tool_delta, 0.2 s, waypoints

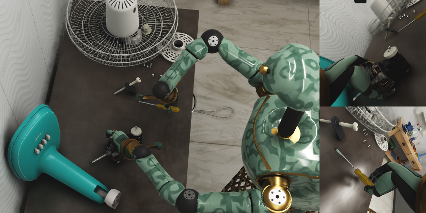R 85 1560 906, 11 97 -23, 33 19 92, 12, tips 13 25 104, 17 50 105, 3 49 105. L -87 1567 761, -14 98 11, 61 18 -77, 71, tips 4 1 103, 19 -84 106, 4 -81 105. Camera 1615, 3 86 50, 100 -3 0

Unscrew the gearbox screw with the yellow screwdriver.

R507504496501495482488t501512497i500492497m500495498 L501501506501500500485t511452490i498531502m500517499
